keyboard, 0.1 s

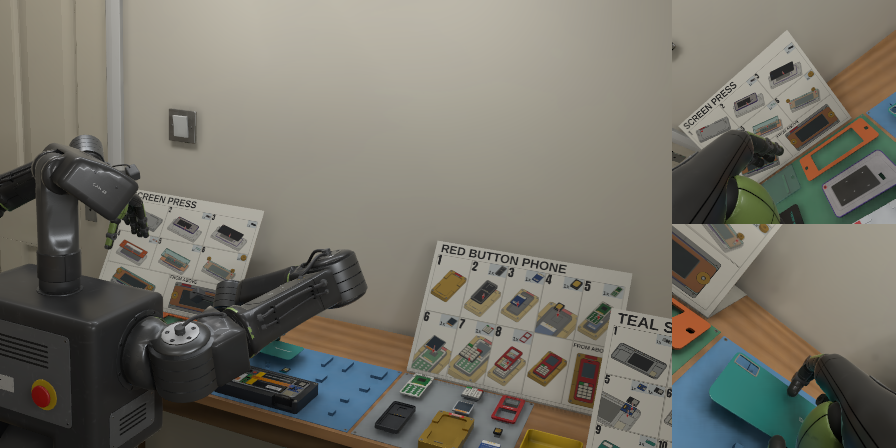R -124 702 1611, 12 96 24, 43 -26 86, 53, tips 17 17 107, 17 75 108, 5 95 125, -10 40 66, -22 39 60. L -432 480 1651, 0 100 0, -41 0 -91, 96, tips 15 12 123, 21 -106 124, 4 -106 125, -13 -107 122, -28 -104 102. Base. Camera 726, 1 25 97, 100 -6 0

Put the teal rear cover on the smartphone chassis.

R> d2 r3 s10 x3
